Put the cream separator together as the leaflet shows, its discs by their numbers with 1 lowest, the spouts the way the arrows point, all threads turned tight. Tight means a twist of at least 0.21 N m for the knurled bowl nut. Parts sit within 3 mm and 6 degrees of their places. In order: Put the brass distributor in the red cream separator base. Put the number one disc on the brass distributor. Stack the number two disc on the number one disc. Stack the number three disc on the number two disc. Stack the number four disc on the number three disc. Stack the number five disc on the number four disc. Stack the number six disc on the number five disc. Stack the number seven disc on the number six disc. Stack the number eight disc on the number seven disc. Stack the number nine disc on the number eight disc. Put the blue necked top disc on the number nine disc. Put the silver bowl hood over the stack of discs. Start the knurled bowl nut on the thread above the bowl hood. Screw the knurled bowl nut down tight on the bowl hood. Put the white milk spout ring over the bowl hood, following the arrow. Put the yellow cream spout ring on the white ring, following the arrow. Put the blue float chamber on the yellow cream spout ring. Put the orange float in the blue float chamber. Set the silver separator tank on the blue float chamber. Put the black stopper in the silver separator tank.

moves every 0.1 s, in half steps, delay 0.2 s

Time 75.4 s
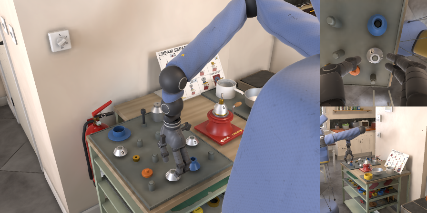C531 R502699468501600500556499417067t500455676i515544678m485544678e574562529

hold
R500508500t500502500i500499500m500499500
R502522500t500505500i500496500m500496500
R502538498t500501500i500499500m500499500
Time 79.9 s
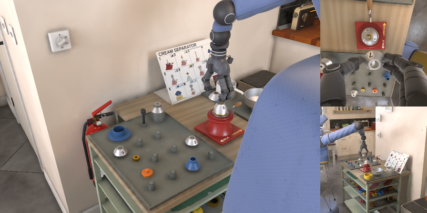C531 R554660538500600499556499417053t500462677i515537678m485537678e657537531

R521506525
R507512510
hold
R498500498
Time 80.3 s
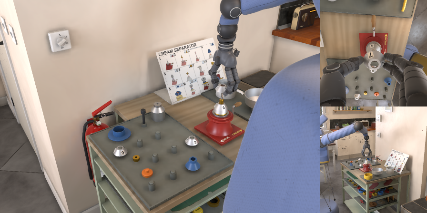C531 R560660546501600499556499417053t500462677i515537678m485537678e662539530

hold
hold
R498508496
R498522498
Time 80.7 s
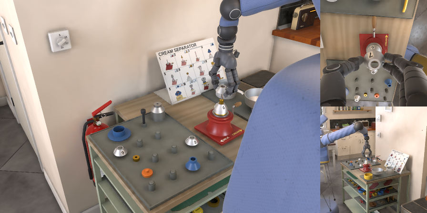C531 R560660547501600499556499417053t500462677i515537678m485537678e661539531

R498540498e493524512
R498554498e491530513
R498556496e493534516
R498550498e495536516
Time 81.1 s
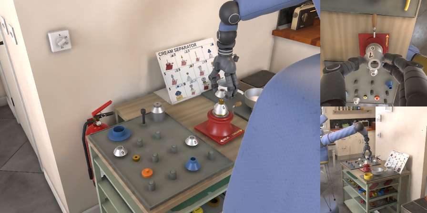C531 R560669547501600499556499417053t500462677i515537678m485537678e660543533

R500538498e497528512
R500532496e497526510
R498520498e500518506
R498514498t500504499i500497499m500497499e500512504
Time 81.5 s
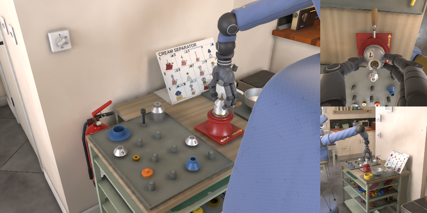C531 R560678547501600499556499417053t500462677i515537678m485537678e658548535

R500506498t500501500i500499500m500499500
Rt500499500i500501500m500501500
Rt500498500i500502500m500502500
Rt500497500i500504500m500503500
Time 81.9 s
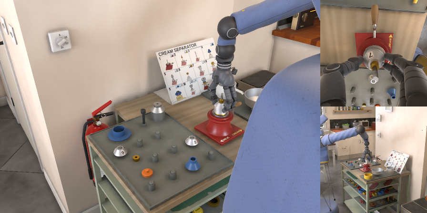C531 R560681547501600499556499417055t500461677i515538678m485538678e658549535

Rt500496500i500504500m500504500
Rm500503500
hold
hold
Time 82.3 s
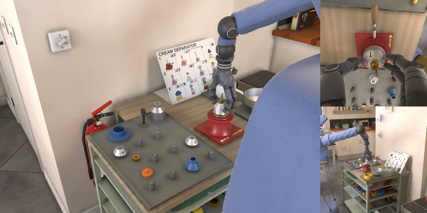C531 R560680547501600499556499417063t500457677i515542678m485542678e658549535

hold
R498486498
R496474496t500498500i500502500m500502500
R485462485
R467460474
R442480459
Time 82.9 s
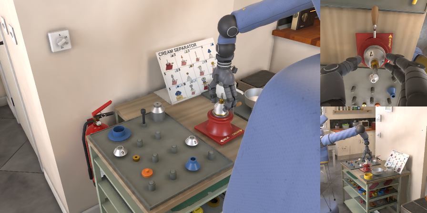C531 R560677546501600500556499417065t500456677i515543678m485543678e658547535

R425508445e427504514
R417528439e415510515
R415532439
R419540439
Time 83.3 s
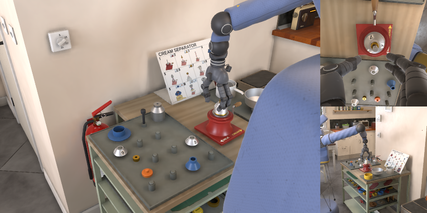C531 R547676537501600500556499417066t500455677i515544678m485544678e643546536

R425548443
R437556452
R448562461e433542510
R465558474e455540509
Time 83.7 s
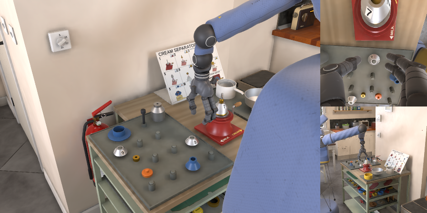C531 R531685526501600500556499417066t500455677i515544678m485544678e625553539

R481550483
R492534492
R496522496
R498508498
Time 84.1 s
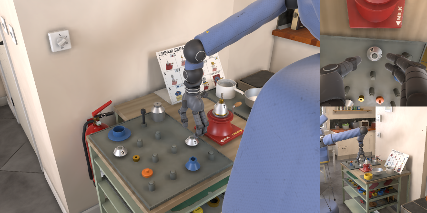C531 R525696521501600500556499417066t500455677i515544678m485544678e618559540

R500502496500498500500
hold
hold
R502508500t500501500
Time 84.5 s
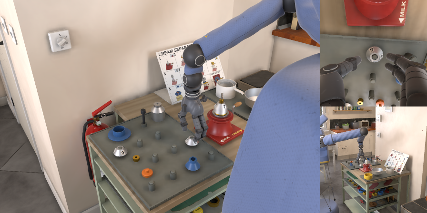C531 R525700521501600499556499417066t500455677i515544678m485544678e617561541

R504522500t500504500i500497500m500497500
R502536498t500502500i500498500m500498500
R500542498t500503500i500497500m500497500
R500536498t500500499i500499500m500499500
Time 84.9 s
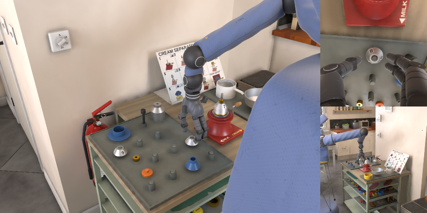C531 R525703521501600499556499417063t500457677i515543678m485543678e617565541

R500522498
R498508498t500499500
hold
hold
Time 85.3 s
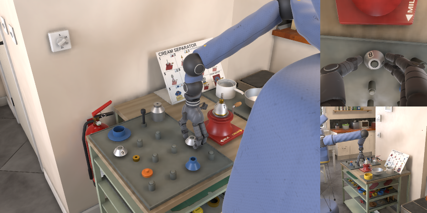C531 R525710521501600499556499417061t500457676i515541678m485541678e616569542

Rt500504500i500496500m500496500
Rt500505500i500495500m500495500
Rt500505500i500495500m500495500
Rt500505500i500495500m500495500
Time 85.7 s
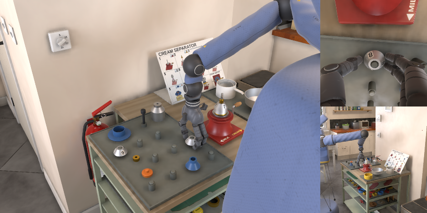C531 R525710521501600499556499417059t500459677i515540678m485540678e616569542

Rt500499500i500499500m500500499
Rt500503499i500498499m500498499
R500498498t500506499i500496499m500496499
Rt500506499e502498500
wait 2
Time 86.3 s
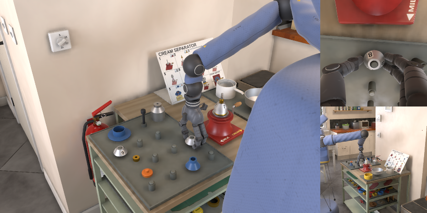C531 R525710521501600499556499417053t500462677i515537678m485537678e616569542

R498488498
R498476498
R500454498
R500434498
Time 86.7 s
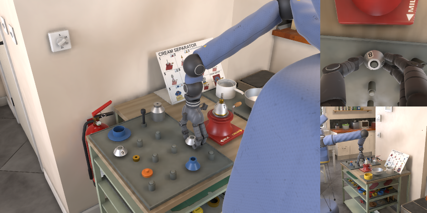C531 R525709521501600499556499417053t500462677i515537678m485537678e616568542

R504410500e523442487
R510398503e531432484
R523392513e547432483
R537398526e563440484
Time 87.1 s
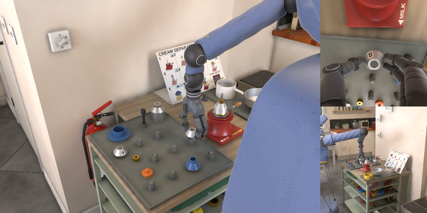C531 R526694521501600500556499417053t500462677i515537678m485537678e621555539

R552408537e575450484
R564418544e581456483
R569428548e585462481
R573436550
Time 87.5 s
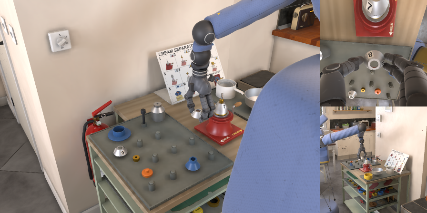C531 R535674528501600500556499417053t500462677i515537678m485537678e637543536

R575444553
R573452552
R564470544e561492486
R550486535e545498491
